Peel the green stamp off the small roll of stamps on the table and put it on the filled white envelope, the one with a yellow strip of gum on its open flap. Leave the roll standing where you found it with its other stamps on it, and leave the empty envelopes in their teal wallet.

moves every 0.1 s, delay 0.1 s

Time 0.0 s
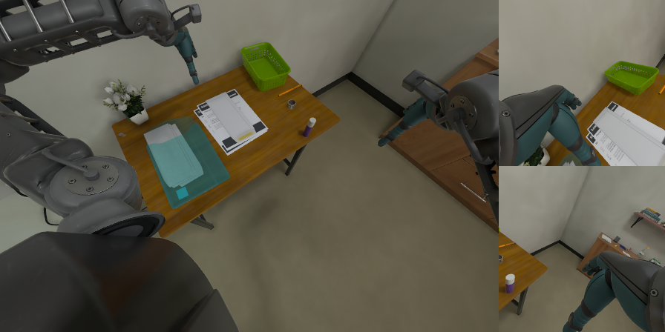C565 R586582310500599514572490568096t515488623i521606624m504606625r487607622e584565200 L458585366512599504521502402096t515512623i521394624m504394625r487393622e373550307

hold
Rm500498500
Ri498500500m500481499r500489501
Ri496500500m500456485r500458494
Ri495500500m502445462r502437467
Rm502460457r503450448
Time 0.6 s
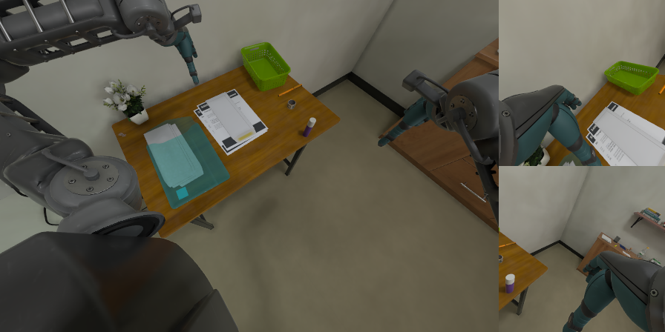C565 R586582310500599514572490568076t515488623i517605624m505552599r488549602e584565200 L458585366512599504521502402096t515512623i521394624m504394625r487393622e373550307

Ri498500500m502483470r502479458
Rr501497480
Rm500499494r500499493
Rm500500495r500500495
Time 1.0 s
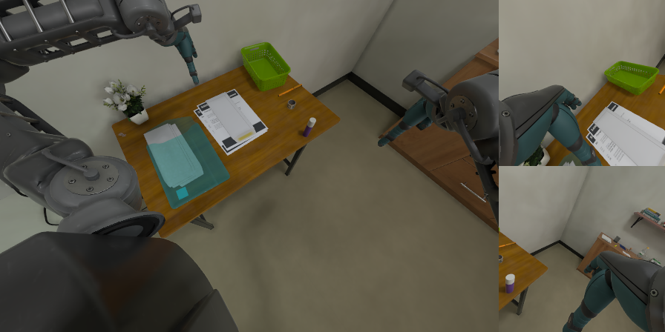C565 R586582310500599514572490568072t515488623i515605624m506543578r490540570e584565200 L458585366512599504521502402096t515512623i521394624m504394625r487393622e373550307

Lm500502500
Li498500500m500519499r500511501
Li496500500m500544485r500542494
Li495500500m502555462r502563467
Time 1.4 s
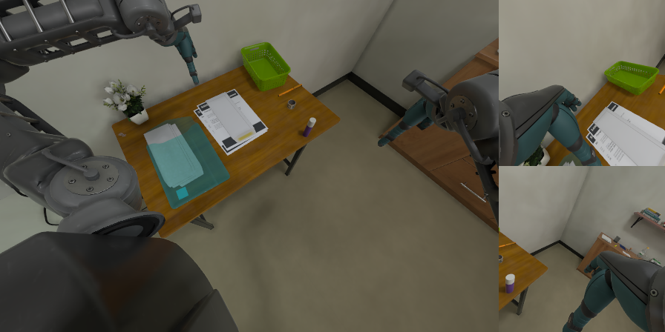C565 R586582310500599514572490568072t515488623i515606624m506543574r490540566e584565200 L458585366512599504521502402085t515512623i518395624m504429617r487424620e373550307

Lm502540457r503550448
Li498500500m502517470r502522457
Lr501502478
Lm500501494r500500492
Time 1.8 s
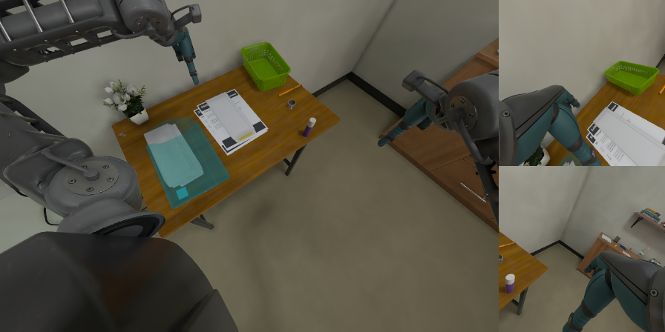C565 R586582310500599514572490568072t515488623i515606624m506543574r490540566e584565200 L458585366512599504521502402072t515512623i515395624m506457579r490460569e373550307

Rt500501500i500499500 Lt500499500i500501500m500500495r500500496
R501501499500501500500t500505501i500496501 L503501498500501499500t500488501i500511501
R503501498500502500500t500506501i500494501 L508502496499503499500t500485501i500513501
R506502497500504500500t500508501i500491501 L515503493498505498500t500485501i500515501
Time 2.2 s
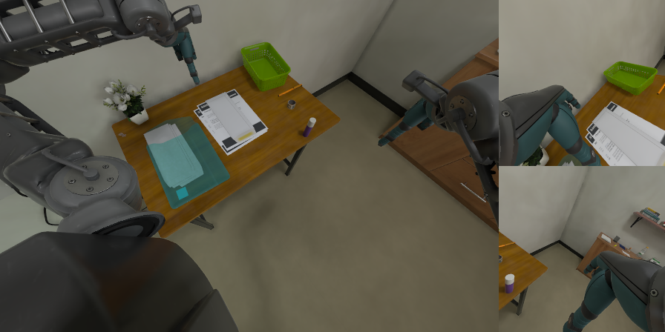C565 R587582310500599514574490567063t515493624i515600625m506543574r490540566e585565200 L460585365513599503518501402053t515499624i515407625m506457574r490460566e373550307

R509503495499505500500t500507501i500492501 L522503489498507497500t500487500i500514500
R511504494499506500500t500506500i500494500 L529505486498509496500t500486500i500513500
R512505493499507500500t500505500i500495500 L534506484498510495500t500487500i500512500
R513506492499508500500t500504500i500495500 L537506482497510495500t500489500i500512500
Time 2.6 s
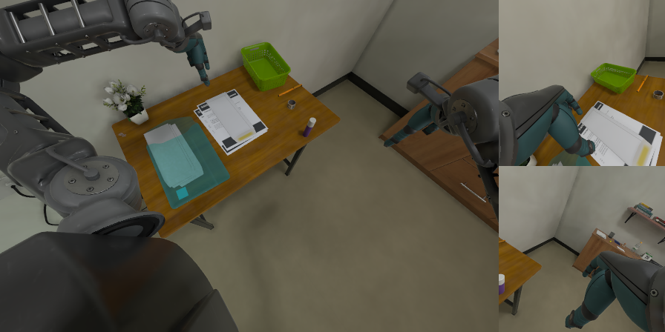C565 R591584307501599513579491561052t515500624i516592625m506543574r490540566e585565199 L471587359518598499507497400031t515485624i515422625m506457574r490460566e376553313

R514505491499508500500t500505500i500494500 L539506481497510495500t500491500i500512500
R515505491499508500500t500505500i500495500 L541506481497511495500t500492500i500505500
R516505491499508499500t500504500i500495500 L542506480497511495500t500492500i500505500
R516505491499507499500t500504500i500495500 L542506479497510495500t500497500
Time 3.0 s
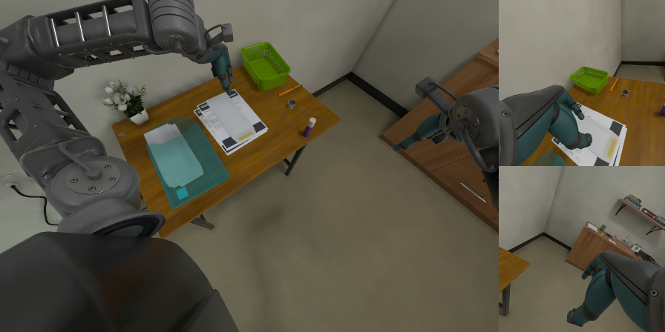C565 R597586304503599511586491551044t515506624i516585625m506543574r490540566e586566197 L489589351524597491491493401016t515475625i516431625m506457574r490460566e385558324

R516505490499508500500t499504500i499495500 L543506479497510494500i500501500
R517506489499508500500t499504500i499495500 L545507479497511495500t500495499i500506499m500500499r500500499
R517506490499508500500t500504500i500495500 L546506478497511495500t500499500i499501500m500499500r500500499
R518506490499508500500t500504500i500495500 L547506478497510495500t500495499i500505499m500500499
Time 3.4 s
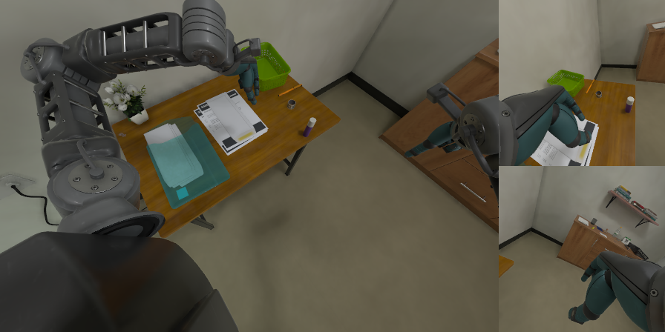C565 R605588299505599510591492541036t515510624i515579625m506543574r490540566e587566195 L508592341529594483474490404010t515471624i516436625m506457574r490460566e400570336

R517505490499507500500t500504500i500495500 L547507478497510495500t500501500i500499500m500500501r500500501e545525519
R517506490499507500500t500504500i500495500 L547508477497510495500i500499500
R517506490499508500500t500504500i500495500 L547507477497510494500
R518507489499508500500t500504500i500495500e501506498 L547508477497511495500
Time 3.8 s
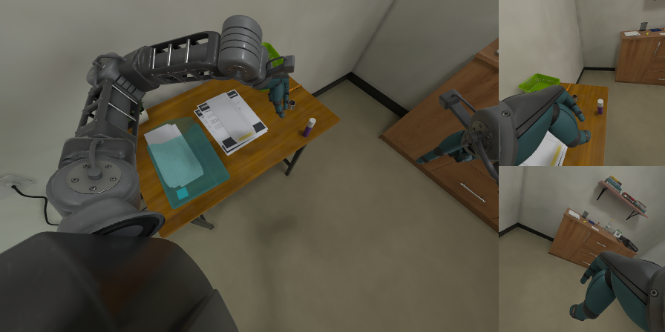C565 R612592295505600508595493530028t515515624i515573625m506543574r490540566e587567194 L529595331533591474460488409011t515471624i516435625m506457574r490460566e420581343

R517506489500508499500t501505500i500495500 L547507478498511495500
R517506490499508499500t500505500i500495500 L547507478498510495500
R517505490499507500500t500505500i500495500 L547507478497510494500
R517507490499507500500t500505500i500495500 L546509478497510494500
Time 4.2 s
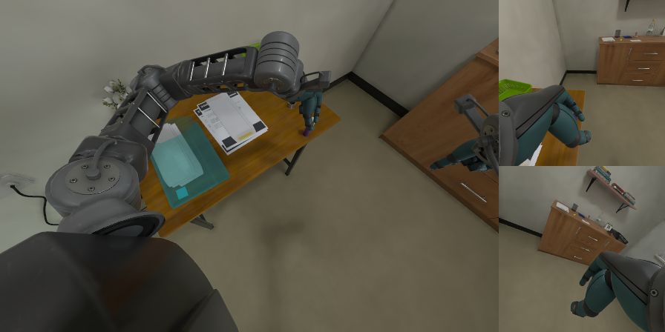C565 R621593290507600506598492518018t515521625i515566626m506543574r490540566e588567193 L552597320534587464443489419011t515472624i516435625m506457574r490460566e439589344

R517507490499508500500t500505500i500495500 L545509478497510495500
R516507490499508500500t500505500i500494500 L545508478497510495500
R515507491499508500500t500505500i500494500 L545508479497510495500
R516508491499508499500t500505500i501494500 L543509480498510494500
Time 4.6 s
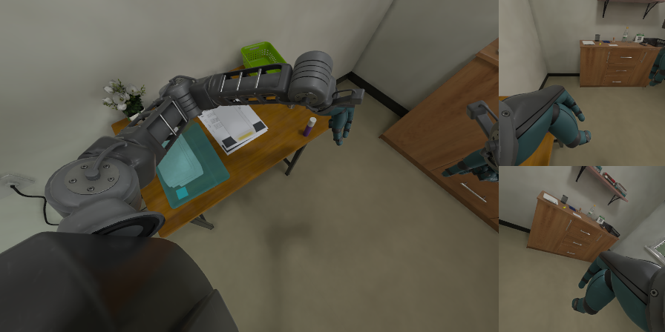C565 R628597286507600503600493506009t515527625i516560626m506543574r490540566e588568193 L571601311534583455430490429011t515472624i516435625m506457574r490460566e455594341

R515508492499507499500t500505500i501494500 L542510480498510494500
R514508491499507500500t500505500i501494500 L540510480497510495500
R514508492500508500500t500505500i501494500 L539510481497510495500
R513509493500508500500t500505500 L538510482497510494500
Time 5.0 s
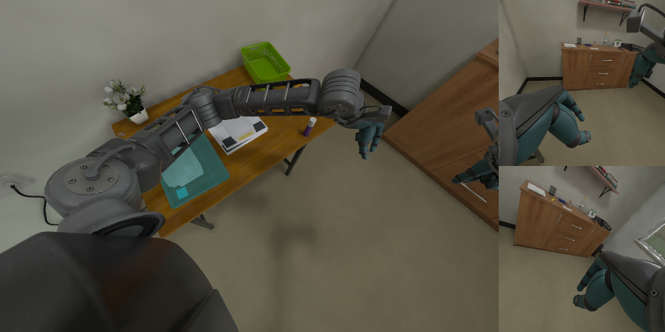C565 R634600282508600502600492495000t515533625i517553626m506543574r490540566e588569193 L589605302532578447420493441011t515472624i516435625m506457574r490460566e469598336

R512509493499508500500t500506500i500497499 L536511483497510494500
R511509493499508500500t500506500 L534511484497510495500
R511510494499508500500t500506500 L533511485497510495500
R510509494499507499500 L529511486498510495500
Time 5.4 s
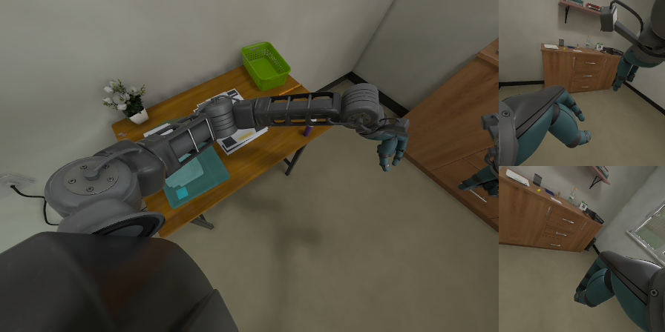C565 R638604279508600500598492485000t515537625i517549625m506543574r490540566e587570195 L602609296529574439412496453011t515472624i516435625m506457574r490460566e480600329

R508508495499506499500t500503499i500501500 L524510488498508495500
R505506497499505500500t500502499 L517508491498506496500
R503505498500504500500 L512506495499505498500
R501503499500502500500t500503499 L507503498499503499500
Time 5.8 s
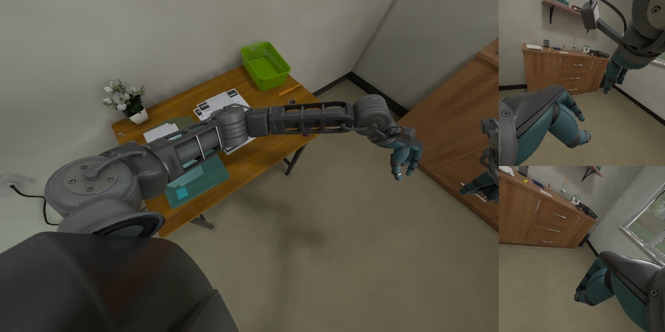C565 R641606278508600498597492477000t515537625i517549625m506543574r490540566e586570197 L610612291526571435407500463011t515472624i516435625m506457574r490460566e487601324

Rt500504499 L503501499
R500500500i500501500r500500499
hold
hold
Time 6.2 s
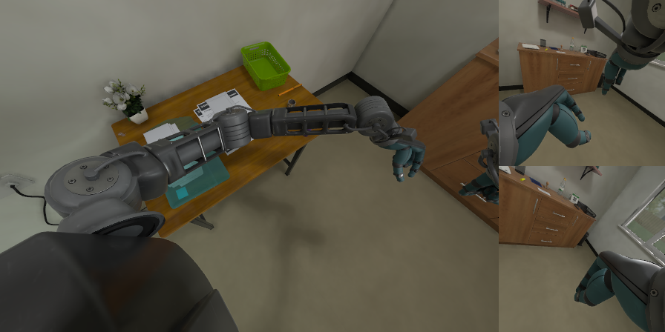C565 R641607278508600498597492477000t515537625i517549625m506543574r490540566e586571197 L610612291526571434407500464011t515472624i516435625m506457574r490460566e487602323

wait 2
B500502505
B500508516
B500514530
B501520544
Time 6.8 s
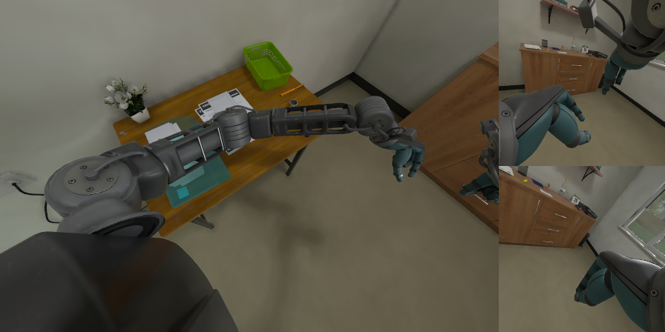C565 R638607285508600498598492480000t515537625i517549625m506543574r490540566e585571203 L607612297528570435408500460011t515472624i516435625m506457574r490460566e482602326

Rt500503499 B501526555
B502530563
B505532569
Rt500504499 B506533574
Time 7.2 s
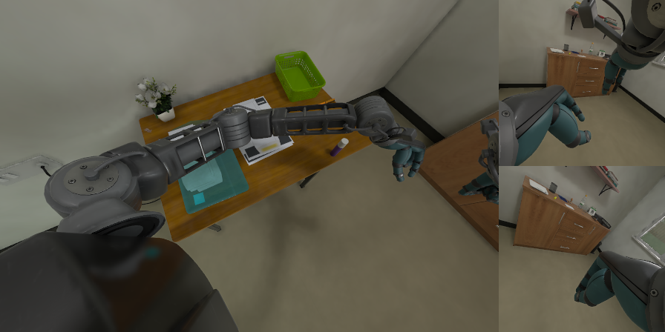C565 R631599296508600498598492484000t515537625i517549625m506543574r490540566e582562211 L599604307531571436410500457011t515472624i516435625m506457574r490460566e474593330

Rm500500499 B507533576
B509531574
B510528570
B511524563
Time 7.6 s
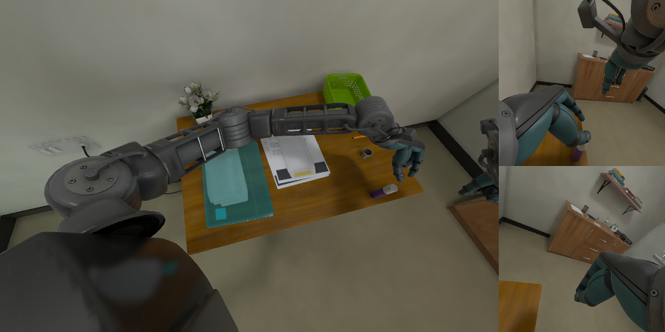C565 R637603291508600498598492481000t515537625i517549625m506543573r490540566e586566212 L605608303529571435409500459011t515472624i516435625m506457574r490460566e478597330

B510519554
Rt500503499 B508515543
B506510531
B503506517
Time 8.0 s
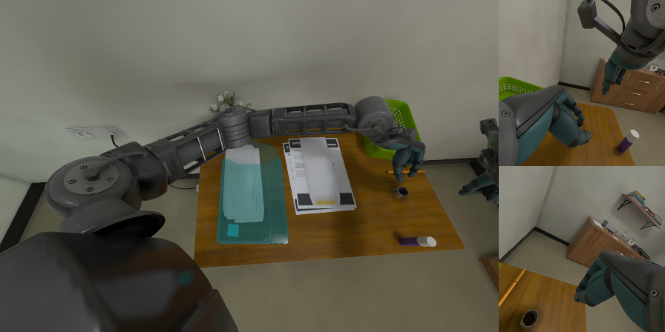C565 R640605289508600498597492479000t515537625i517549625m506543573r490540566e588569206 L609611302527571435408500461011t515472624i516435625m506457574r490460566e485600330

Rt500504499
Rr500500499
hold
hold
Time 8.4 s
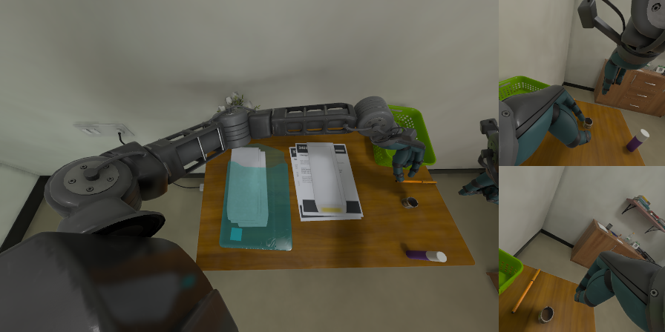C565 R642604277508600498597491476000t515537625i517549625m506543573r490540565e587568197 L611610291525570434407500464011t515472624i516435625m506457574r490460566e488599324

hold
hold
hold
hold
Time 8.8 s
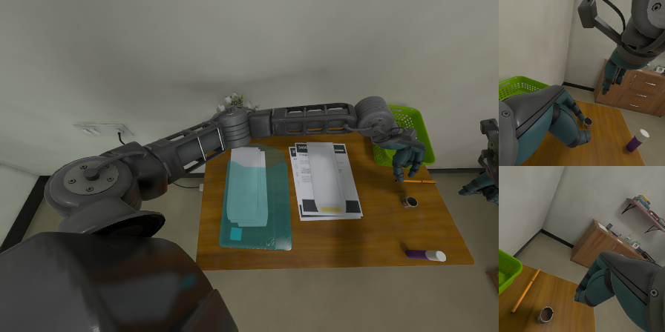C565 R642605278508600498597492476000t515537625i517549625m506543573r490540565e587568198 L611610292525571434407500464011t515472624i516435625m506457574r490460566e488599324

hold
hold
hold
R500503500 L500503500
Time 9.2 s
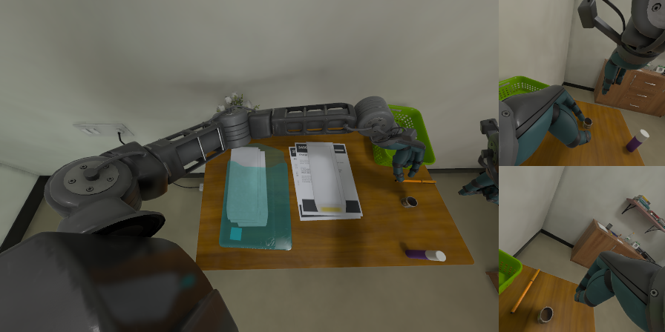C565 R642604278508600498597492476000t515537625i517549625m506543573r490540565e587568198 L611610292525571434407500464011t515472624i516435625m506457574r490460566e488599324

R500507501 L500507501
R500513502t500503498i500502500 L500514502
R499518502 L499518502
R499523502t500504499i500501500 L498523502
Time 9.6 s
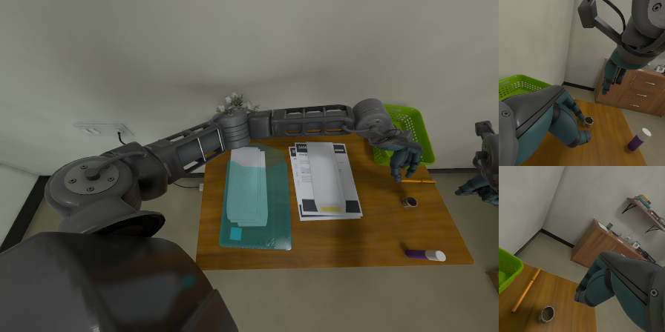C565 R641610279508600498597492476000t515537624i517549625m506543573r490540565e586570198 L611615292525570434407500464011t515472624i516435625m506457574r490460566e487601324

R500526503t500506498i500499499m500500498r500501499 L499526502
R500528503m500500497r500501498 L499529503
R500528504t500505499i500500499m500500497r500501497 L499528503
R500527503t501505499m500500498 L499527503
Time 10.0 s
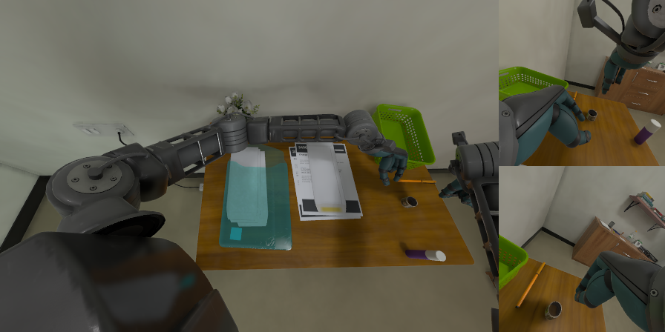C565 R642621280508600498597492476000t514537624i517548624m506543571r490541563e585575199 L611627294525570434407500464011t515472624i516435625m506457574r490460566e485606322

R499525503m500500498 L500525503
R500520502t500504498i500501500 L500521503
R501516502t500504498m501500500 L500516502
R501510501t500505498m500500501 L500510501
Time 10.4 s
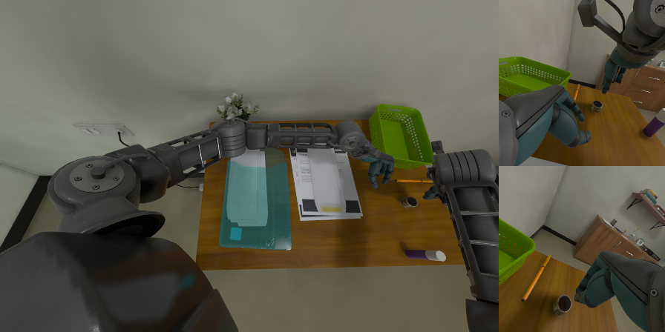C565 R642630281508600498597492476000t514537624i517548624m506543569r490541561e584579201 L611636295525570434407500464011t515472624i516435625m506457574r490460566e485609321

R500506501m500501500 L500507500501499500500
Rm500500499
Ri501501500m500500499r500500499 L500501501500500500500
hold
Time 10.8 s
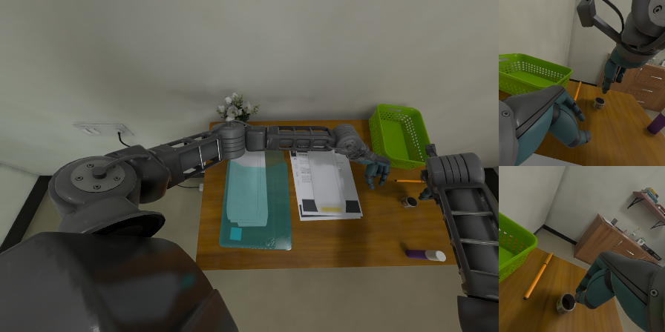C565 R641632281508600498597492476000t514537624i518548624m506544569r490541561e584580201 L610638295526571434407500463011t515472624i516435625m506457574r490460566e485609320

hold
R500500500
hold
R500502500
R499504501
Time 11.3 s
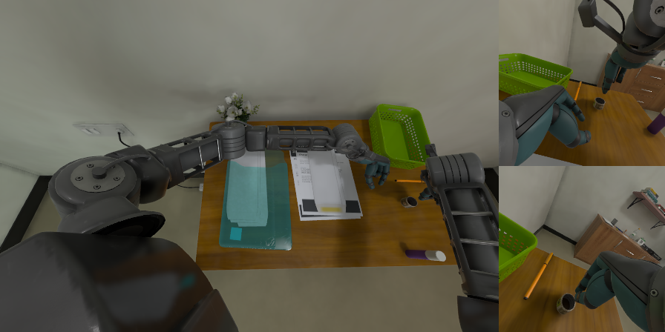C565 R641632281508600498597492476000t514537624i518548625m506544569r490541561e584580201 L611638295526571434407500464011t515472624i516435625m506457574r490460566e485609320

R499507501
R499512501500499499500
R499516501
R499518500
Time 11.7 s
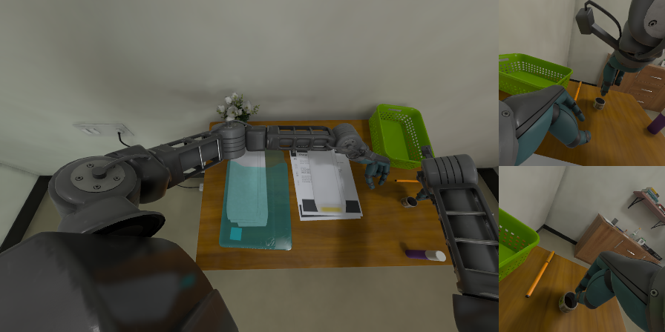C565 R641637282509600498597491477000t514537624i518548625m506544569r490541561e583582202 L611638295526571434407500464011t515472624i516435625m506457574r490460566e485609320

R500516500t501504499i500502500
R500513500i500502500
R500509500i500502500
R500506500i500502500
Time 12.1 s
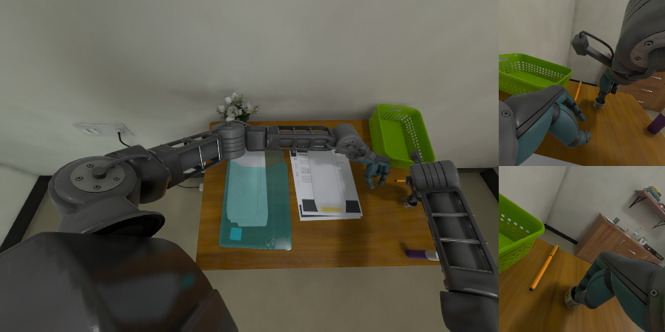C565 R641642282509600498597491477000t515537624i519548625m506544569r490541561e583584202 L611638295526571434407500464011t515472624i516435625m506457574r490460566e485609320

R500504500i500502500
Ri500502500
Rt500507498i500499499
R500500500t500508498i500497499m500500498r500500499
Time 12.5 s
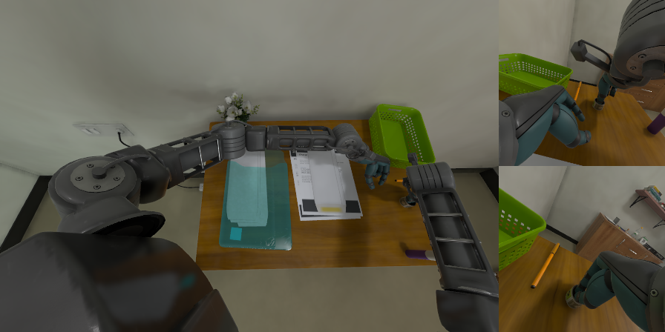C565 R641644282509600498597491477000t515537624i519548625m506544569r490541561e582585202 L611638295526571434407500464011t515472624i516435625m506457574r490460566e485609320

Rt501509498m500500497r500501498
R500501500r500501498
R500502500i500496498m500501498r500501498
R500504500t501507498i500497498m500501499r500500499
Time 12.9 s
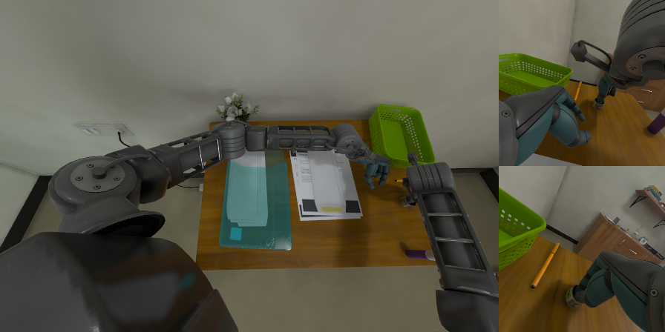C565 R641644282509600498597491477000t515538624i518548625m506544565r490542558e582585202 L611638295526571434407500464011t515472624i516435625m506457574r490460566e485609320

R500504500m500500501r500499501
R500504500
R500505500m500499502
R499505500500498500500m500500502r500500501
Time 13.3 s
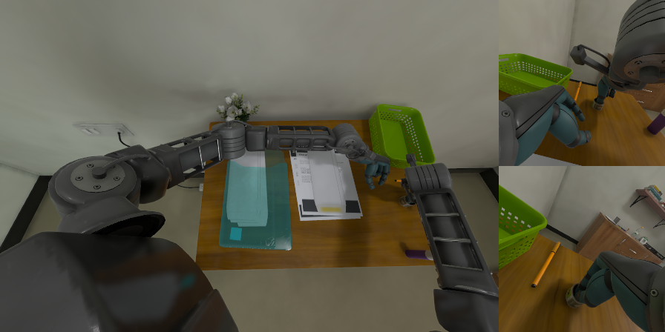C565 R641645282509600498597491477000t514538624i518547624m506544567r490541559e582586203 L611638295526571434407500464011t515472624i516435625m506457574r490460566e485609320

R497504499500495500500r500500501
R496503497500492500500t501507499i499499500r500500502 L499500499
R494504495500488500500m500500501
R493504494499484500500t501506499i499500500m500500502
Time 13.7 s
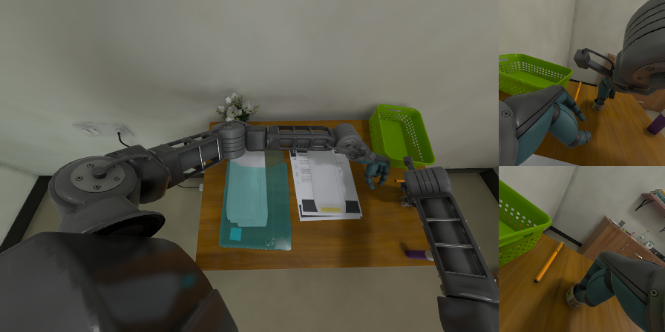C565 R639646281509600500599491491000t514540625i517549625m506544568r490541561e585586197 L610638295526571434407500464011t515472624i516435625m506457574r490460566e484609320

R492505494499481500500t501501500i500502501m500500503r500499502
R491505494500480500500m500500504r500499503
R491505493500480501500r500499503
R490505493500480501500t501504499i500496499
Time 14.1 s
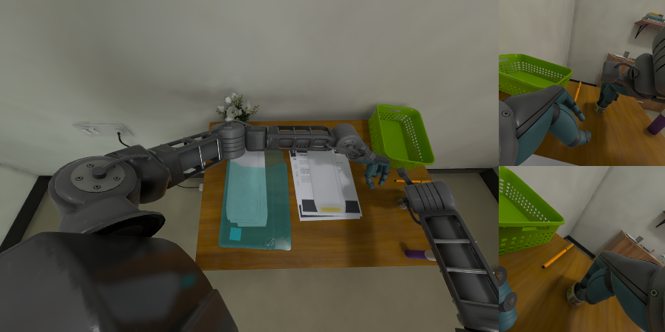C565 R636646279509600502598490520000t514541625i517550625m506544573r490540564e589585185 L610638295526571434407500464011t515472624i516435625m506457574r490460566e484610320

R490505493500480501500t501504498i500495498m500500499r500500499
R490505493499480501500t501503499i500496499m500500498
R491505494499480500500t501500500i500501501m500500499r500500499
R491505494500480500500m500500501r500500501
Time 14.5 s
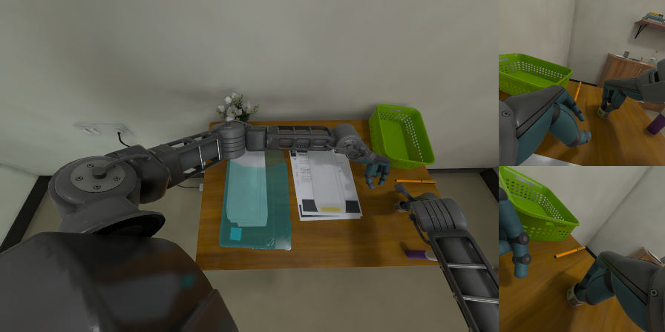C565 R633646278509600504589491544000t514540625i517549625m506544571r490540563e591584175 L611638295526571434407500464011t515472624i516435625m506457574r490460566e484609320

R490505494500480501500i500501500m500500502r500500502
R490506493500481501500t502506498i501493498m500500499r500500499
R491506494500483500500m500500497r500500497
R493506495499486500500
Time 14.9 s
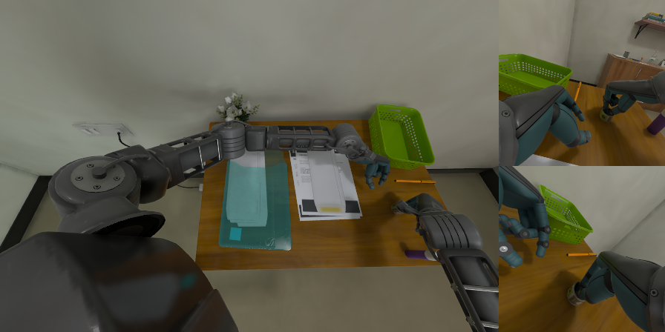C565 R630646276507600507574490566000t514543624i517551626m506544571r490540563e592583168 L611638295526571434407500464011t515472624i516435625m506457574r490460566e484609320

R494506496499490501500t502504498i501493498m500500497r500500497
R496506496500494501500m500500497r500501498
R497505497t502503499i501495499m500500498
Rt502501500i500499500m500500502r500500502
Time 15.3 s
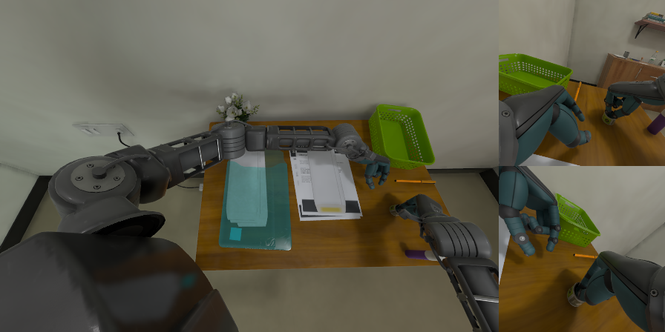C565 R629646275506600507567491573000t513541624i517549625m506544567r490541560e592583165 L610638295526571434407500464011t515472624i516435625m506457574r490460566e484609320

Rm500500504r500500503
Rt502504499i500497499
Rm500500501 L501502498
Rt502502499i500498499 L505504496
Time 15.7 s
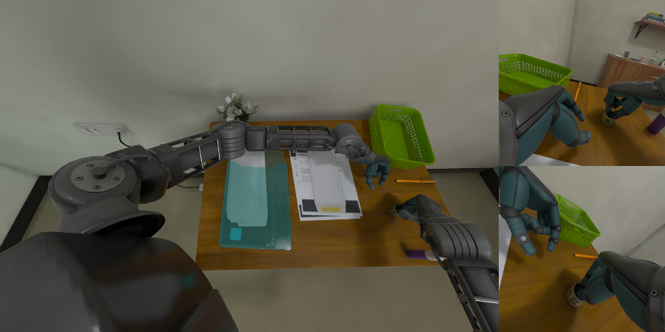C565 R629646275506600507567491574000t513541624i517549625m506544571r490541563e592583165 L611638294526571434407500464011t515472624i516435625m506457574r490460566e485610320

Rt502501500i500499500m500500501r500499501 L512507491
Rt502503499i500497499 L519512485
Rt502507497i501494498m500500498r500500499 L523515481
Rt502503498i500497499m500500497r500501498 L522514481
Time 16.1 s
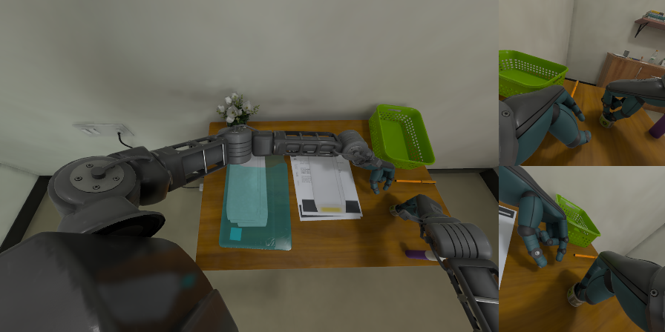C565 R629646275506600507567491573000t513541624i517549625m506544570r490541563e592583165 L620643288526570434407500464011t515472624i516435625m506457574r490460566e492609313

Rt502501500i500499500m500500499r500501499 L517509485
Rt502503499i500498499m500500501r500500501 L510506489
L505504493
Rt502500500i500501500m500500502r500499502
